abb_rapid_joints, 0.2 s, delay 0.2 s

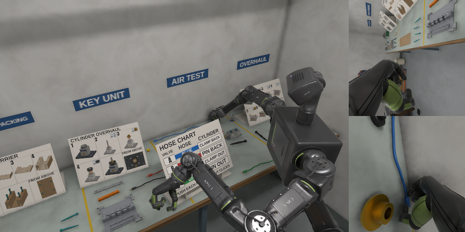R joints 56 79 -111 58 29 -30 68, 292 -795 1, -34 -49 -80, 82 -57 0, 11, tips 18 28 106, 18 65 107, 6 44 74, -10 40 66, -22 39 60. L joints 80 40 -67 93 36 -96 19, 596 293 300, 3 59 -81, -99 14 7, 12, tips 17 -28 106, 17 -66 107, 6 -44 74, -10 -40 66, -21 -39 60. Torso joints 472. Base. Camera 486 830 1055, 8 -85 -52, -100 -6 -5
T_ROB_R: MoveAbsJ [56.1,78.7,-110.9,58.4,29.2,-30.1,68.4], vmax, fine, tool0;
T_ROB_R: g_MoveTo 11.2;
T_ROB_R: Set_thumb [17.5,28.1,106.3];
T_ROB_R: Set_index [17.9,65.0,107.5];
T_ROB_R: Set_middle [6.2,43.6,74.1];
T_ROB_R: Set_ring [-9.9,40.2,66.2];
T_ROB_R: Set_little [-21.6,39.1,59.7];
T_ROB_L: MoveAbsJ [79.7,39.9,-66.6,92.9,36.1,-96.0,19.0], vmax, fine, tool0;
T_ROB_L: g_MoveTo 12.4;
T_ROB_L: Set_thumb [17.1,-27.6,106.4];
T_ROB_L: Set_index [17.4,-66.2,107.4];
T_ROB_L: Set_middle [6.2,-43.9,74.2];
T_ROB_L: Set_ring [-10.0,-40.1,66.1];
T_ROB_L: Set_little [-21.5,-39.1,59.7];
Set_torso [471.7];
Set_base [0.0,0.0,0.0];

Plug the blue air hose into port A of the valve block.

T_ROB_R: MoveAbsJ [55.8,80.3,-110.5,61.2,28.4,-31.7,69.6], vmax, fine, tool0;
T_ROB_R: g_MoveTo 14.7;
T_ROB_R: Set_thumb [17.5,27.0,107.4];
T_ROB_R: Set_index [16.7,69.9,108.9];
T_ROB_R: Set_middle [6.1,44.0,74.0];
T_ROB_R: Set_ring [-10.0,40.2,66.3];
T_ROB_R: Set_little [-21.4,39.1,59.7];
T_ROB_L: MoveAbsJ [79.7,40.0,-66.6,93.0,36.1,-96.0,19.1], vmax, fine, tool0;
T_ROB_L: g_MoveTo 12.6;
T_ROB_L: Set_thumb [17.0,-27.4,106.5];
T_ROB_L: Set_index [17.0,-66.3,107.5];
T_ROB_L: Set_middle [6.1,-43.9,74.3];
T_ROB_L: Set_ring [-10.1,-40.1,66.4];
T_ROB_L: Set_little [-21.5,-39.1,59.8];
Set_base [0.1,-0.2,0.0];
